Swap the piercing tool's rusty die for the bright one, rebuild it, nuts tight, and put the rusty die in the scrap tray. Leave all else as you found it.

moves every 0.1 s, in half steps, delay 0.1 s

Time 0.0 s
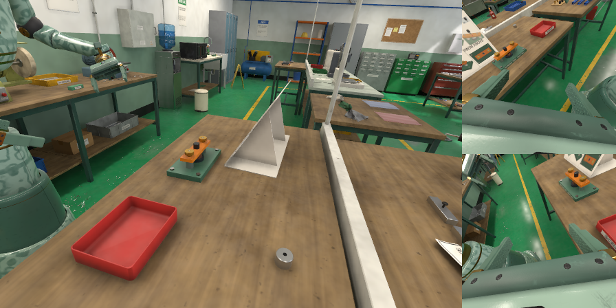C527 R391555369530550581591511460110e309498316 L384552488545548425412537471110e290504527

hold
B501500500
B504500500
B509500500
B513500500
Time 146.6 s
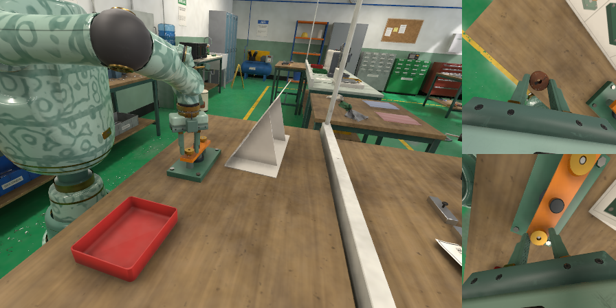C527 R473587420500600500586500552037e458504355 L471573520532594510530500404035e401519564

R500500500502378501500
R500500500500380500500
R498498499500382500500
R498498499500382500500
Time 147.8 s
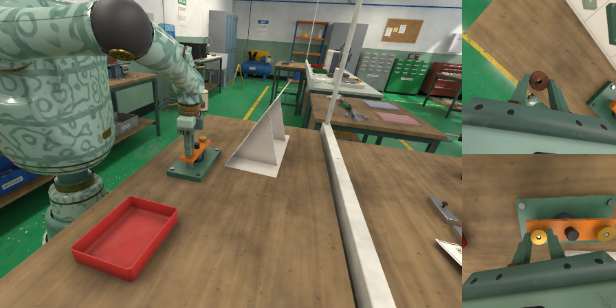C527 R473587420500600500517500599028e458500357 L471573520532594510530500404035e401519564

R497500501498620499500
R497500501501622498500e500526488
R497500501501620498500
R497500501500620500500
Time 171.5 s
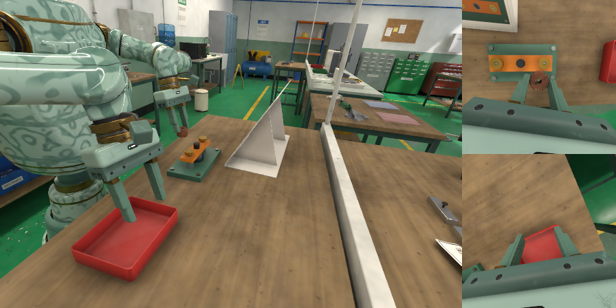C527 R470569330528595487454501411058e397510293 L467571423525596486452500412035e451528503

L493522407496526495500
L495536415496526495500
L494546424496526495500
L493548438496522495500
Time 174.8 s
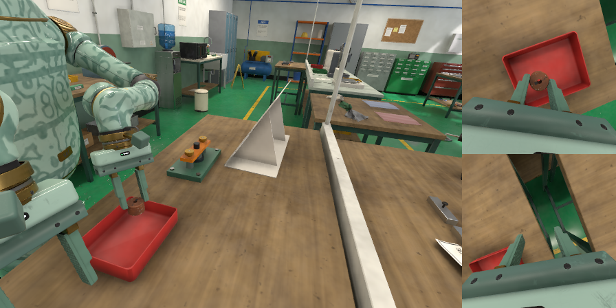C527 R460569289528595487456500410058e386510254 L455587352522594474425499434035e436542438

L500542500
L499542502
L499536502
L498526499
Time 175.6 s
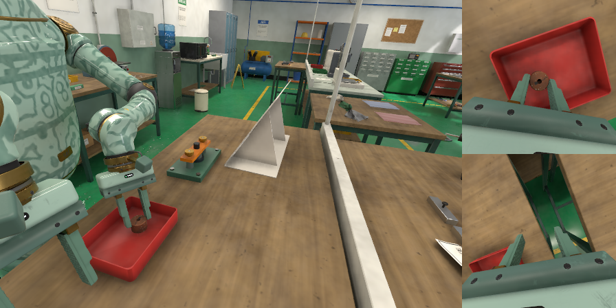C527 R460569289528595487456500410058e386510254 L455600352522594474425499434035e433548438

hold
hold
L500502500500500500517
hold
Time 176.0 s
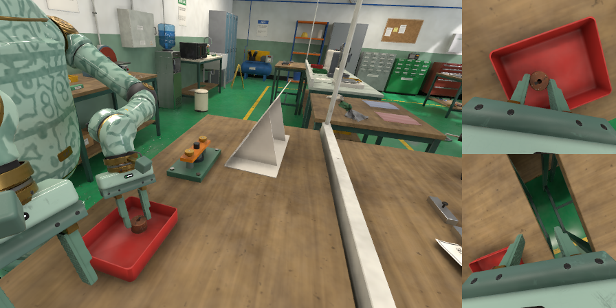C527 R460569289528595487456500410058e386510254 L455600352522594474425500434038e433549438

hold
hold
L499494502
L497488501
L497478501
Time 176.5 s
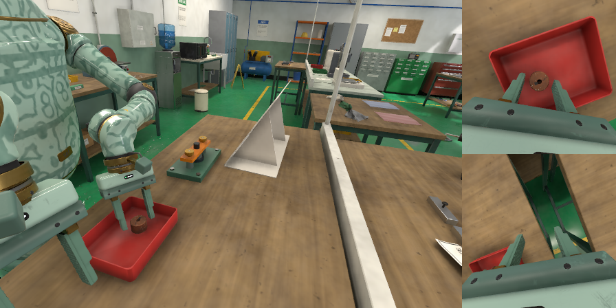C527 R460569289528595487456500410058e386510254 L455600352522594474425500434052e433549438

L500464500
L497450505
L490442513
L478436524502500501506
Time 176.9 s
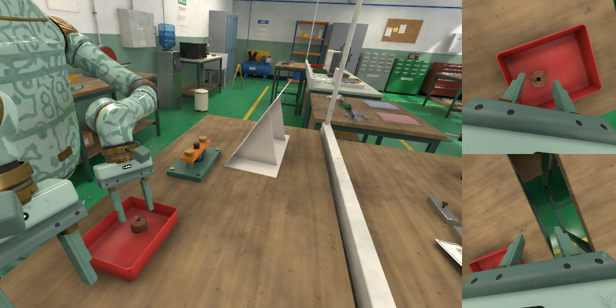C527 R460569289528595487456500410058e386510254 L454593353522594474425500434052e435545439

L468438537
L459440550502500501512
L449444562
L448450564502500501504
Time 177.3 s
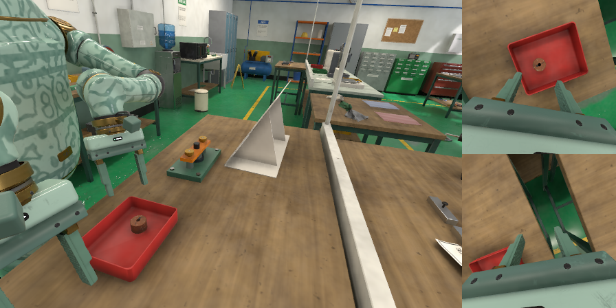C527 R460569289528595487456500410058e386510254 L448580360522594474425500434064e439538445

L454458557e511470539
L463468543503500502500
L475480530
L486490515
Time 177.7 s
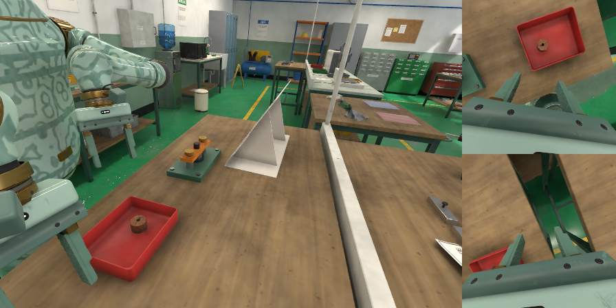C527 R460569289528595487456500410058e386510254 L438570371522594475425500434068e441531454

L493496508
L499498502
hold
hold
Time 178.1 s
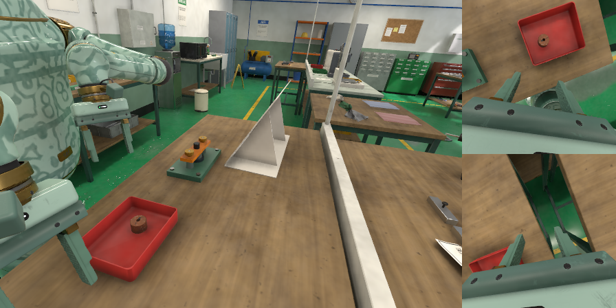C527 R460569289528595487456500410058e386510254 L436569373522594475425500434068e442530456

hold
hold
hold
hold
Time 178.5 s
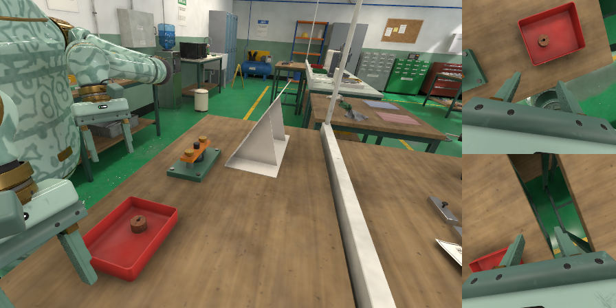C527 R460569289528595487456500410058e386510254 L436569373522594475425500434068e442530455

hold
hold
hold
hold
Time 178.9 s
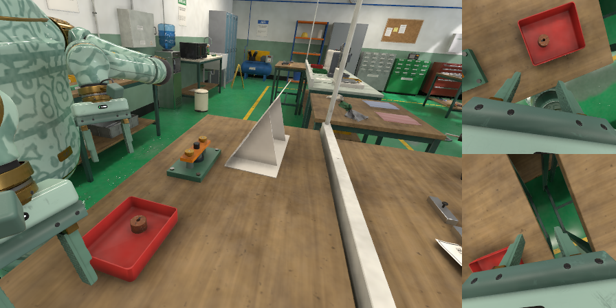C527 R460569289528595487456500410058e386510254 L437569373522594475425500434068e442530455

done
